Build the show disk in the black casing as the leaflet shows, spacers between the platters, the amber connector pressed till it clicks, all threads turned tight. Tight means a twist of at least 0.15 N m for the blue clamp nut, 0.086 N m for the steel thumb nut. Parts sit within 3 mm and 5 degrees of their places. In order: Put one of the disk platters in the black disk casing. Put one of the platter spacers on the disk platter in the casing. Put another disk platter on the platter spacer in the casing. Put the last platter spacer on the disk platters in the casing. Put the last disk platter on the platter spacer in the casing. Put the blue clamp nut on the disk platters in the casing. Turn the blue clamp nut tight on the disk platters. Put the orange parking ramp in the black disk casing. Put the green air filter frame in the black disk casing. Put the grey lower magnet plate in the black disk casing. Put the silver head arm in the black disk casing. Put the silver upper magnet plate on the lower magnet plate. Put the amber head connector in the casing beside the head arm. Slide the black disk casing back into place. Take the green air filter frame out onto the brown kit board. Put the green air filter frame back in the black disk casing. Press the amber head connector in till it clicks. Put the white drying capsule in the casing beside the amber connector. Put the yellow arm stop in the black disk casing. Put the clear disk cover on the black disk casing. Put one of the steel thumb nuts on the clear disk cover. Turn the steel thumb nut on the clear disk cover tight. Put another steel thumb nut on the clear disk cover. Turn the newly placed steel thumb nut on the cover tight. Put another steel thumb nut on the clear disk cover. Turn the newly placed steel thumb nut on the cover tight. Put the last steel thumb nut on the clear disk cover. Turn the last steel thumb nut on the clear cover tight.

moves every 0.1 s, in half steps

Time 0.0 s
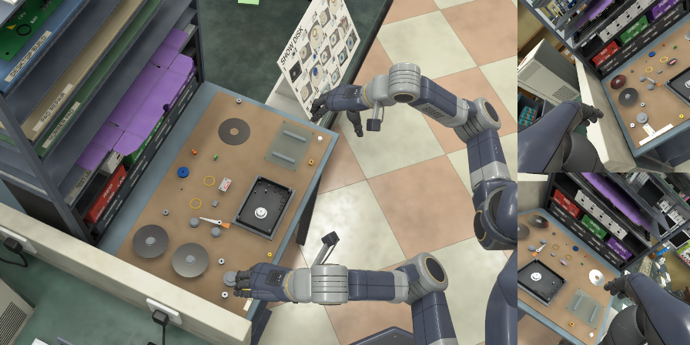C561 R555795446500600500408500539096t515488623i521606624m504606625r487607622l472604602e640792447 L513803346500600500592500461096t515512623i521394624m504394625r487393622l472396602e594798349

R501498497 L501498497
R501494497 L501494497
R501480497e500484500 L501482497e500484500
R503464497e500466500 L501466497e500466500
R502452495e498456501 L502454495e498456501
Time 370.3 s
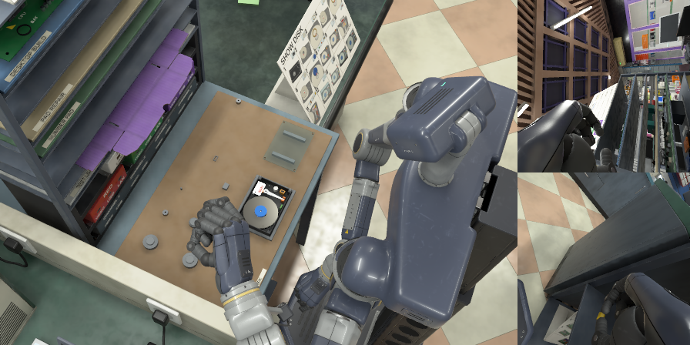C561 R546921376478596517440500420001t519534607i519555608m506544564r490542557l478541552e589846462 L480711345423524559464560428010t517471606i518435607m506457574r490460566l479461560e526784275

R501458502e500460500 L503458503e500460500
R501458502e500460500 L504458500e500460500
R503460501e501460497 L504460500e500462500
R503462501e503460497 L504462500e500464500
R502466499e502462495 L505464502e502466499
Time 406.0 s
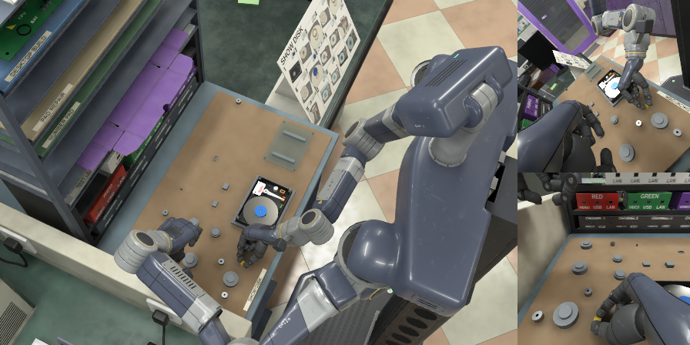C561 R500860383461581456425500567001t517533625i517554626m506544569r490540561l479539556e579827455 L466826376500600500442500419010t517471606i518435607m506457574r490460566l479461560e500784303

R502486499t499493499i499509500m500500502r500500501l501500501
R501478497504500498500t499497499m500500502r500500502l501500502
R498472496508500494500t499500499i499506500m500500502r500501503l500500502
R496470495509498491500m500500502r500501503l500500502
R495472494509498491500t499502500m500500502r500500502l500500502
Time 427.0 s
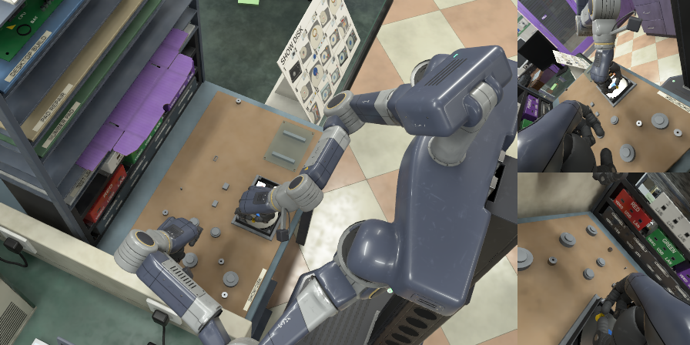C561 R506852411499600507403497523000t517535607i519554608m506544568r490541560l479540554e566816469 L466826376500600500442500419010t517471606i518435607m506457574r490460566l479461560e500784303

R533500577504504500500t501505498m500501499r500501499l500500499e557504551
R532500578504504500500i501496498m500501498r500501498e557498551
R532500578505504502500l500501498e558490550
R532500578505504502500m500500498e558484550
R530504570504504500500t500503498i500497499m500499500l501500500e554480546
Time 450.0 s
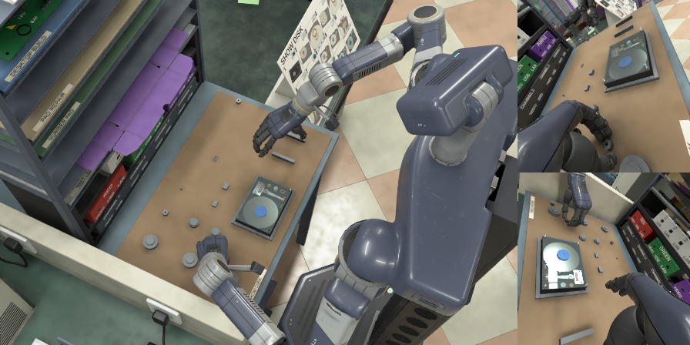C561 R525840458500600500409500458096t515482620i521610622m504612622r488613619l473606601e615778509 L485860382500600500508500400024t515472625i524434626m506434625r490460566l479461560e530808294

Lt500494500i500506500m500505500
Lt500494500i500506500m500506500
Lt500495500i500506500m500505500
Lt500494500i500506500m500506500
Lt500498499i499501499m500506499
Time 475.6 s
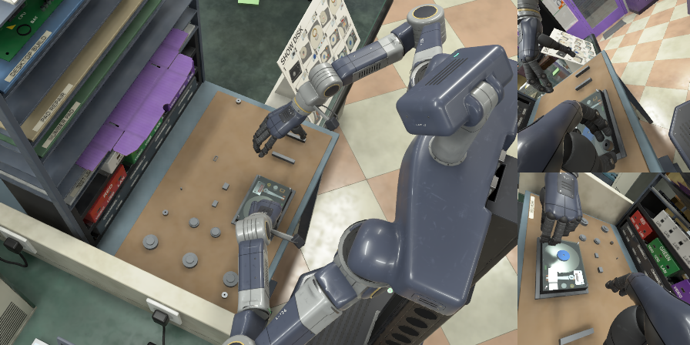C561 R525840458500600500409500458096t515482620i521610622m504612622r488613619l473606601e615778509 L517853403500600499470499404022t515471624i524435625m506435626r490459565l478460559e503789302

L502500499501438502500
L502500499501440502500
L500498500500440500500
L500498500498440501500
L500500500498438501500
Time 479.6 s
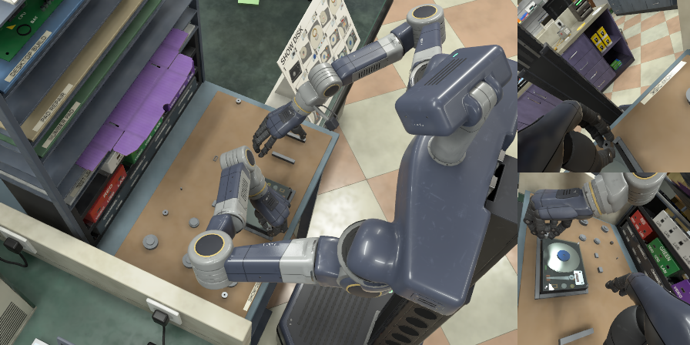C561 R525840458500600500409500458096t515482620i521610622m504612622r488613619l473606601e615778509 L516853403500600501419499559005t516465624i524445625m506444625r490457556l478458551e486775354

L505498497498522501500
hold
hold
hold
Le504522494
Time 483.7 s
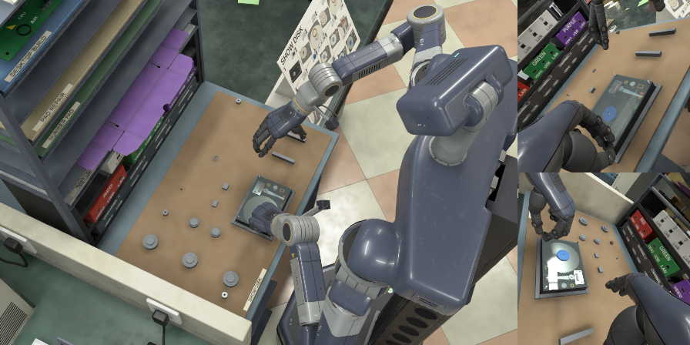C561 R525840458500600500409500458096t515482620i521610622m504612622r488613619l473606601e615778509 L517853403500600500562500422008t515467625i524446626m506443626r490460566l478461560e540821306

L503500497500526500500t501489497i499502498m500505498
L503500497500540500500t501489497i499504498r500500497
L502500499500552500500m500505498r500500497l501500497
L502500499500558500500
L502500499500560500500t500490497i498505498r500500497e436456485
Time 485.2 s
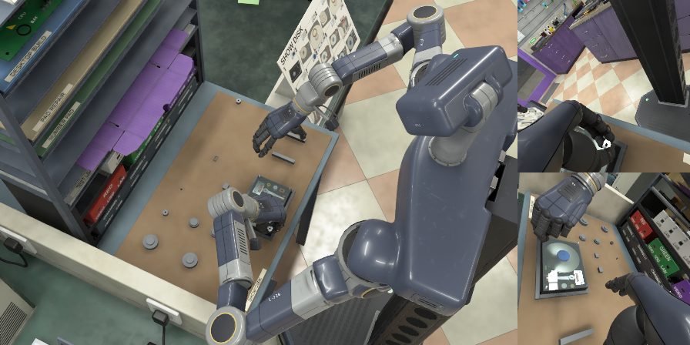C561 R525840458500600500409500458096t515482620i521610622m504612622r488613619l473606601e615778509 L516853403500600500406500466005t516465625i524445626m506444625r490458556l478459551e496793319

L502498499500602500500
L504498498499604498500e468470607
L505500497497604499500e473460609
L505500497498604501500
L504498498500596500500e495470588
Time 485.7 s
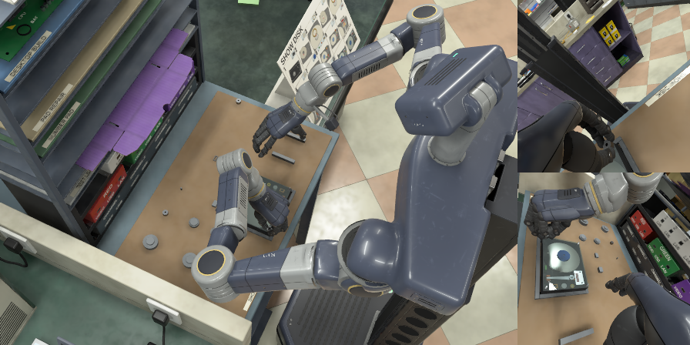C561 R525840458500600500409500458096t515482620i521610622m504612622r488613619l473606601e615778509 L517853403500600501419500558005t516465624i524445626m506445625r490457556l478458551e488785347

L504498498498560501500
L503498497498522501500
Lt498487496
hold
Lt499491497i498506497m500504498
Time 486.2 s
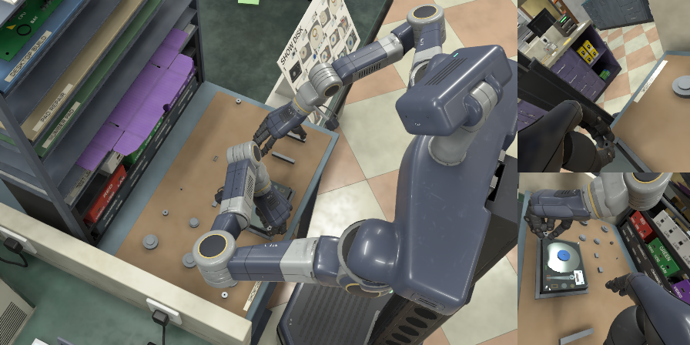C561 R525840458500600500409500458096t515482620i521610622m504612622r488613619l473606601e615778509 L517853403501600500431500572005t515465624i525445626m506445625r490457556l478458551e488782354

L504500498501496502500t500497499i499502499m500501499
L502500499501492502500t501501500i500499500m500499500
L502498499500482500500t501502500i500498500m500498500
L502498499500464500500t500503500i500497500m500497500
L501500497500434500500t500504500i500496500m500496500e501516445
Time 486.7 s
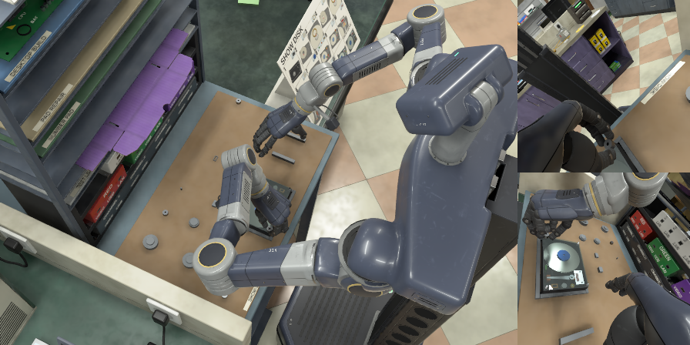C561 R525840459500600500409500458096t515482620i521610622m504612622r488613619l473606601e615778509 L517853403500600500420500560010t516467624i525441626m506442625r490457556l478458551e488784350

L500500496500408500500t500506500i500491500m500492500r500502504l500502504
L502500495500396500500t500504500i499493499m500494500r500501503l500501503e513526399
L502500495500394500500t499502500i499496499r500502507l501502506
L501500497500396500500i499500500r500500504e533524395
L501500497500398500500r500500504l500500503
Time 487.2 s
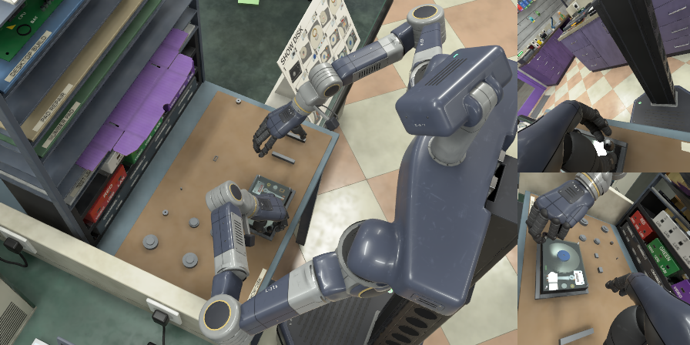C561 R525840458500600500409500458096t515482620i521610622m504612622r488613619l473606601e615778509 L517853403500600500408500461022t515472624i524434625m506435625r490459563l479461557e493790324

L501500497500402500500r500500502l500500502
L504498498501408502500r500500502l500500502e545512422
L502498499501416502500
L502500499500422500500t500496500i500505500m500504500r500501502
L504500498500428500500t500495500i500506500m500505500
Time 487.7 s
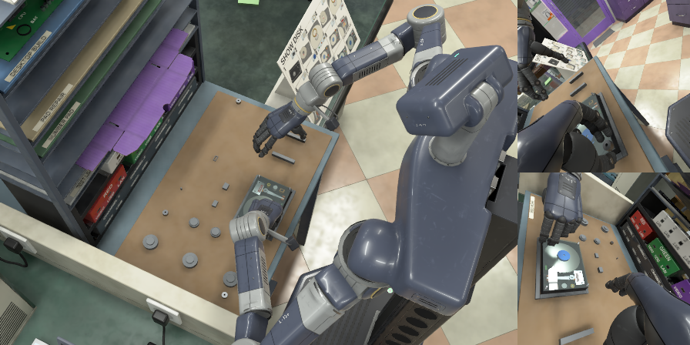C561 R525840458500600500409500458096t515482620i521610622m504612622r488613619l473606601e615778509 L516853403500600500460500409021t515471624i524435626m506436625r490459565l478461559e505794304

L504498498500436500500t500495500i500506500m500505500
L502498499500454500500t500495500i500506500m500505500
L500500500500470500500t500495500i500506500m500505500
L500500500500482500500t500500499i500506500m500505500
L502500499500492500500t500501500i500507500m500506500
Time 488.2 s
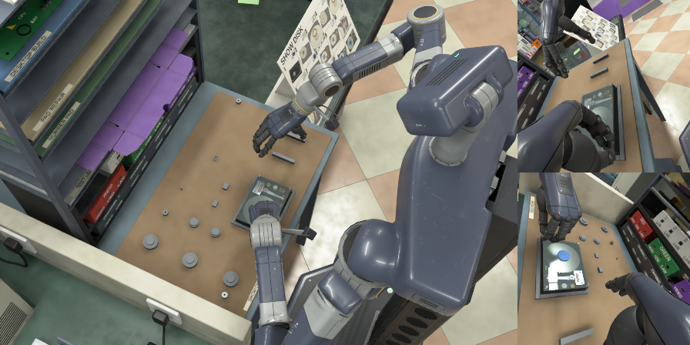C561 R525840458500600500409500458096t515482620i521610622m504612622r488613619l473606601e615778509 L517853403501600500498500400008t515467625i524444626m506443626r490460566l478461559e515802299

L502500499500500500500t501493498i500503499m500502499
L501500497498510501500t501485496i499504497m500503497r500500498l501500498
L501500497498526501500t502479494i498506497m500505496r500500497
L501500497500540500500i498507496m500507496l501500497
L502500499502554499500t502483494i498508497r500500497
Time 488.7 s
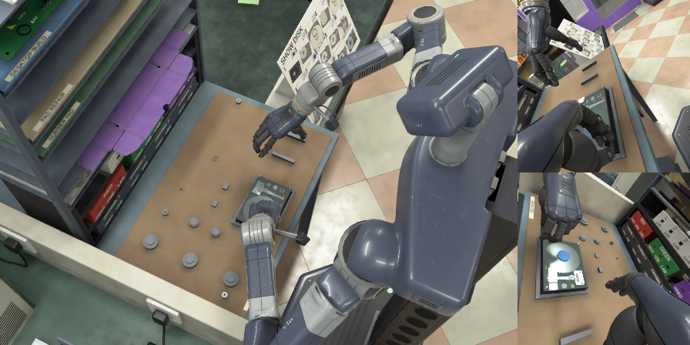C561 R525840458500600500409500458096t515482620i521610622m504612622r488613619l473606601e615778509 L517853403500600499476499403005t515464624i524445626m506444625r490460563l479461557e509797301

L502500499502566499500r500500497l500500498
L503498501500574500500i497509497r500500497l500500498
L503498501500580500500t501484494r500500497l500500498
L503498501502588499500
L502498499502596499500r500499497l500499498
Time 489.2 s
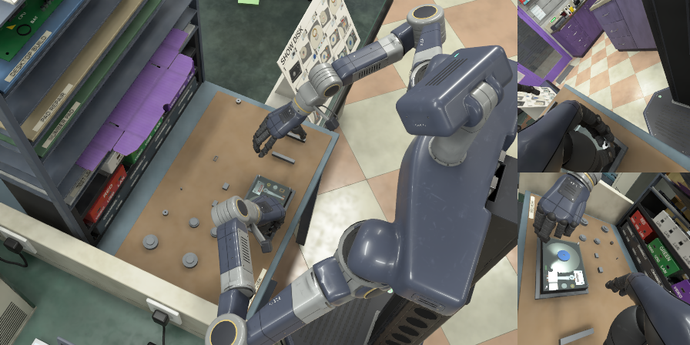C561 R525840458500600500409500458096t515482620i521610622m504612622r488613619l473606601e615778509 L516853403500600500421500439005t516465624i524445626m507444625r490460560l479461554e496790314

L502498499500602500500e458484599
L503498501500604500500
L503498501500606500500r499499499l500499499e472474610
L502498499500606500500
L502498499500606500500e490472608
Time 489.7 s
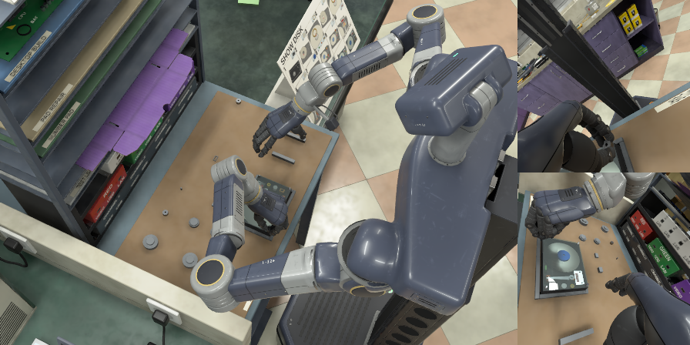C561 R525840458500600500409500458096t515482620i521610622m504612622r488613619l473606601e615778509 L516853403500600500409500542005t516464624i524444626m507444625r490459557l478459552e488784342

L502498499500598500500i498510496r500499499l500499499
L502498499498560501500
L504498498499522503500t498484495r500499499
L501500497
L501500497
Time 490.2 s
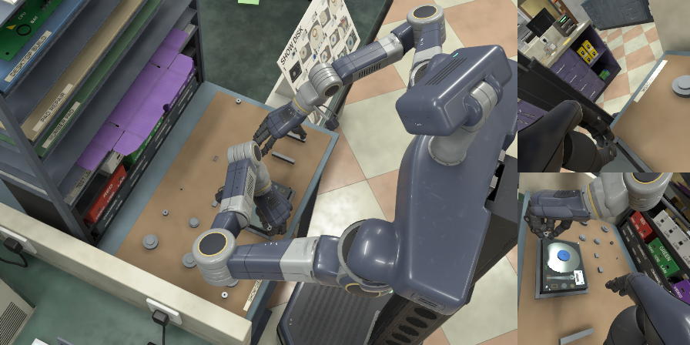C561 R525840458500600500409500458096t515482620i521610622m504612622r488613619l473606601e615778509 L517853403500600500431500572005t518464625i524443626m506444625r490458556l478458551e487781354

Lt496485494i497512495r500499500
hold
Lt497491497i498507498m500504499
Lt500498500i500501500m500501500r500501500
Lt500501500i500499500m500499500
Lt500502500i500498500m500498500
L501498497500500500500t500503499i500497499m500496499
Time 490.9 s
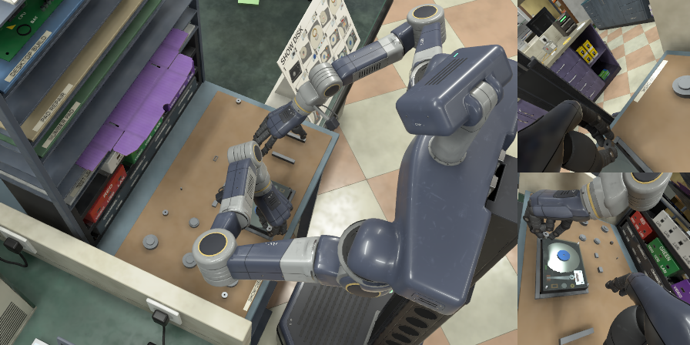C561 R525840458500600500409500458096t515482620i521610622m504612622r488613619l473606601e615778509 L517853403500600500431500572009t519466625i524441627m506443626r490458556l478458551e487781354

Lt499506500i500492500m500494500r500500501l500501501
Lt498506500i500492499m500493500r500502503
Lt497504500i499495499r500501506l500501504
Lt498501500l501503504
Li500501500r500500503l501502506
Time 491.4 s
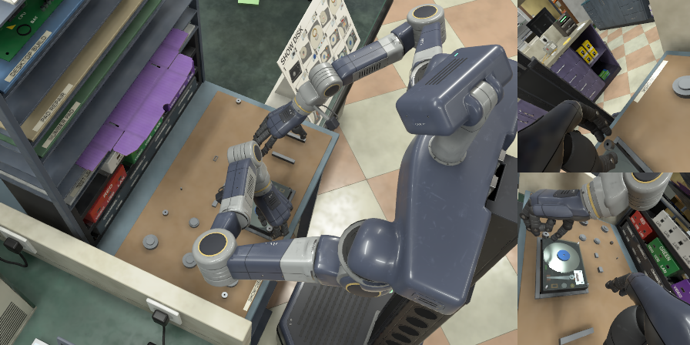C561 R525840459500600500409500458096t515482620i521610622m504612622r488613619l473606601e615778509 L517853403500600500431500572023t516472624i524434625m506435625r490459561l478460554e487781354

L501500497500496500500t499500500r500500502
L501502497500486500500r500500502
L501502497500466500500r500500502l500500502e498506472
L503500497500434500500r500500502
L503500497500410500500r500500502e503520415
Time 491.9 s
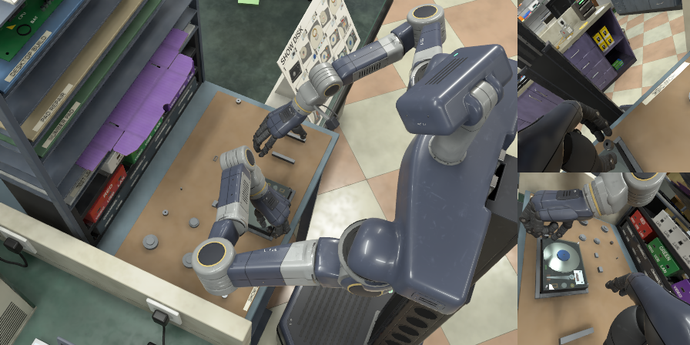C561 R525840459500600500409500458096t515482620i521610622m504612622r488613619l473606601e615778509 L517853403500600499413500550022t515472624i524435625m506435625r490460564l478461559e487783347

L501500497501400502500
L501500497501398502500e518522397
L501498497502398499500
L503498497502416499500e530518413
L504498498502456499500
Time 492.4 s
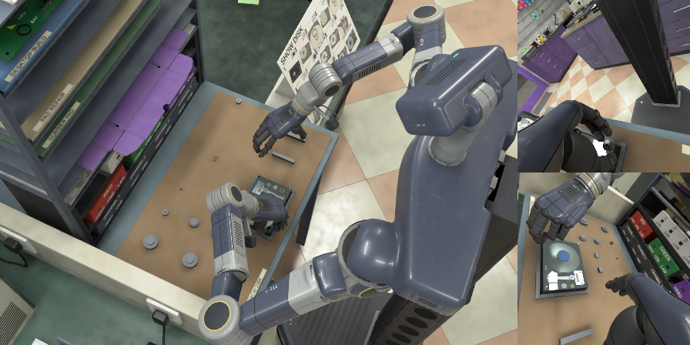C561 R525840458500600500409500458096t515482620i521610622m504612622r488613619l473606601e615778509 L517853403500600500408500461022t515472624i524435625m506435625r490460566l478461560e493789321

L502498499500488500500
L500500500
Lt500495500i500505500m500505500
hold
Lt500495500i500505500m500505500
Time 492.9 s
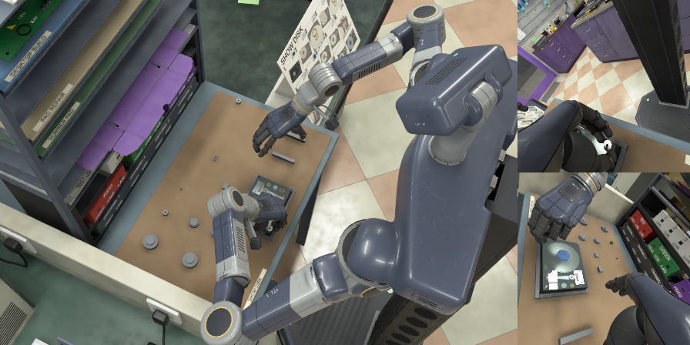C561 R525840459500600500409500458096t515482620i521610622m504612622r488613619l473606601e615778509 L517853403500600500410500456016t515469624i524438625m506438625r490460566l478461560e494789320

Lt500495500i500505500m500505500
Lt500500499i500505500m500505500
Lt500501500i500506500m500506500
Li500506500m500506500
Li499506500m500501500
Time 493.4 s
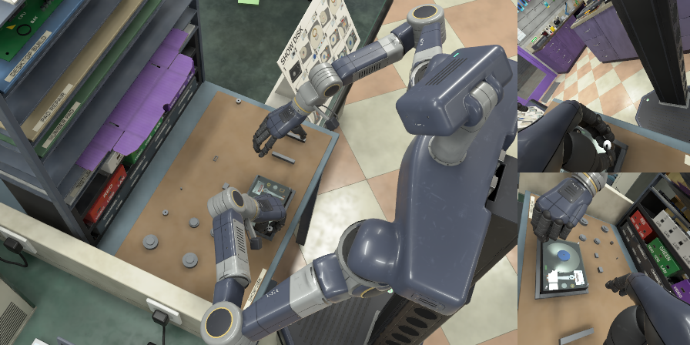C561 R525840458500600500409500458096t515482620i521610622m504612622r488613619l473606601e615778509 L517853403500600500410500456009t515469625i525445626m507445626r490460566l478461560e494789320

Lt501492498i499503498m499503498
Lt502484495i498505497m499506496r500500497l501499498
Lt502483494i498506496m499508495
Lt501486496i498506497m500506497r500500497l501499497
Li498508497m500507497r500500497
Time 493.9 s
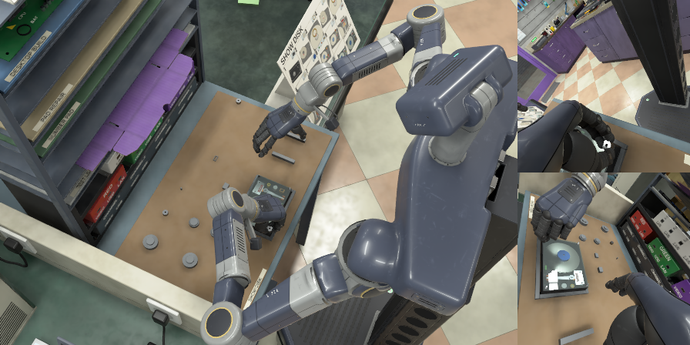C561 R525840458500600500409500458096t515482620i521610622m504612622r488613619l473606601e615778509 L517853403500600500410500456005t515466624i524446625m506446625r490459563l479460557e494789320

L502498499500504500500l500500498
L502498499500514500500r500500497l500500498
L502498499500530500500
L502498499500548500500t501486496r500499497l500499498
L501500497500570500500e476482573
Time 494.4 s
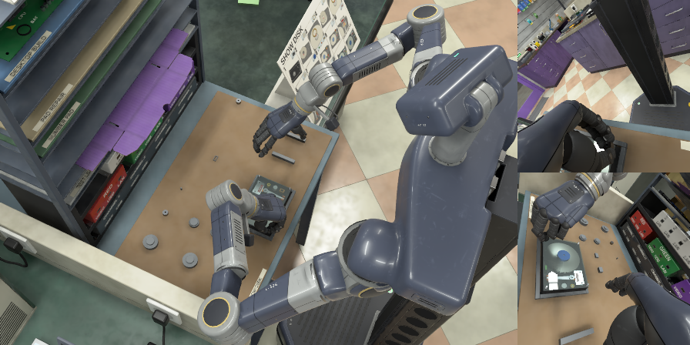C561 R525840458500600500409500458096t515482620i521610622m504612622r488613619l473606601e615778509 L517853403500600500403500478005t516466624i524446625m506447625r490459559l479460554e491789326

L501498497500586500500t499486495r500499497l500499498
L502498499500590500500e482476594
L502498499500590500500t496484494i497510496r499499498l500499498
L502498499500592500500t495482493i497512495e495474588
L504498498500578500500t494481493i497514495m500506497r499499499
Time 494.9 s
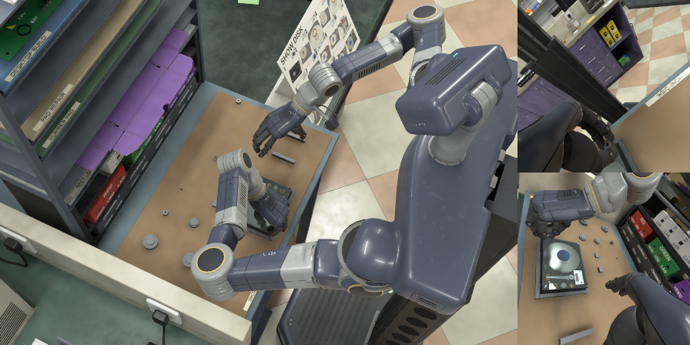C561 R525840458500600500409500458096t515482620i521610622m504612622r488613619l473606601e615778509 L517853403500600500414500550004t519466624i524444626m506448625r490458556l478458552e487782350

L502498499500542500500i497515494
Lt497487495i497513495m500501499
Lr500499500
Lt498484494i496514494
Lt498482493i495515494m500502499
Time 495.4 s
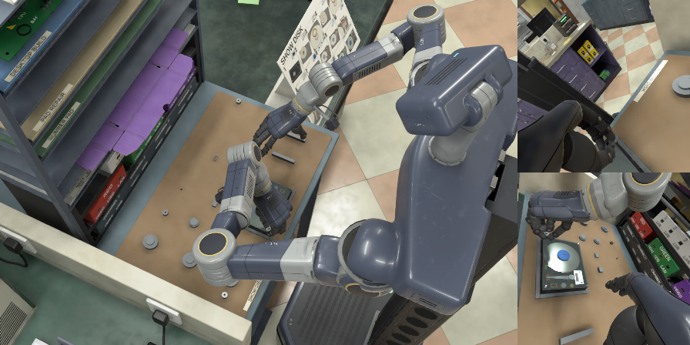C561 R525840458500600500409500458096t515482620i521610622m504612622r488613619l473606601e615778509 L517853403500600500431500572002t516465624i526444626m506450624r490457556l478458551e487781355

Lt498485495i496512495
Lt499494498i498505498m500501500
Lt500501500i501500500m500499500
Lt500502500i501499500m500498500
Lt500503500i500498500m500496500
Lt500504500i500497499m500495500
Lt499507500i501489500m500487501r500502503l501502502
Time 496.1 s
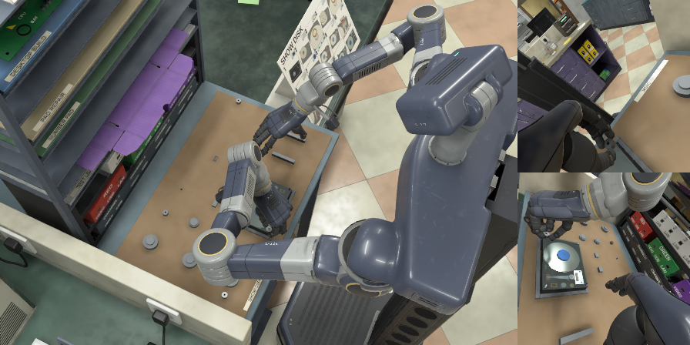C561 R525840459500600500409500458096t515482620i521610622m504612622r488613619l473606601e615778509 L517853403500600500430500572009t516468624i526441626m506447624r490457556l478458551e487781355

Lt499505500i498491499m500485501r500501503l500501503
Lt499502500i498496499m500490501r500502506l501502505
Lm500497501r500501504l500501504
Li499502500
L500498496500492500500r500500502l500500502
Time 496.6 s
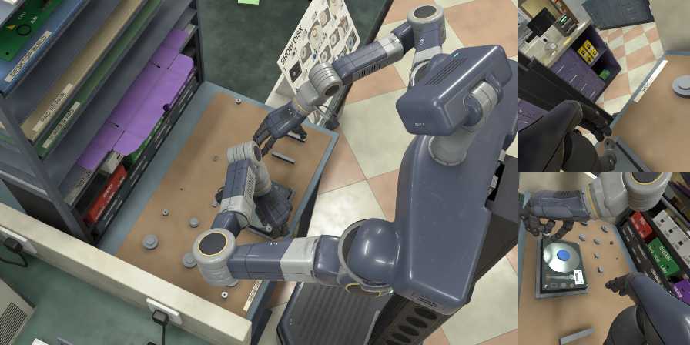C561 R525840459500600500409500458096t515482620i521610622m504612622r488613619l473606601e615778509 L517853403500600500430500571023t515472624i524434625m506434625r490459562l478460557e487781354

L497500495500480500500r500500502
L497500495500450500500r500500502l501500502e498510457
L498500496501418502500r500500502
L501500497501402502500t500500501r500500502e507522406
L503500497502400499500l500500501
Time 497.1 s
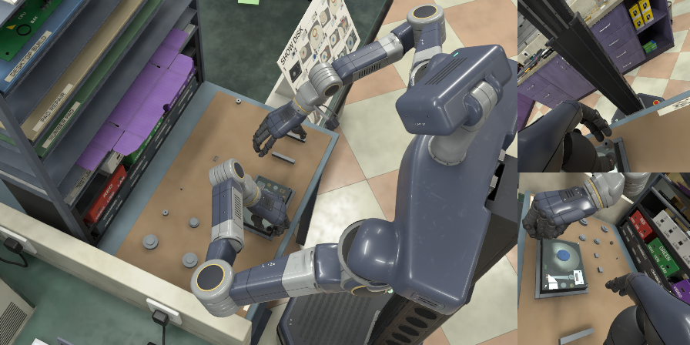C561 R525840458500600500409500458096t515482620i521610622m504612622r488613619l473606601e615778509 L516853403500600500401500514023t515472624i524435625m506434625r490459565l479461559e488785339

L503498497502400499500e525524396
L502498499500402500500
L502498499500434500500e523510434
L502498499502474499500
hold
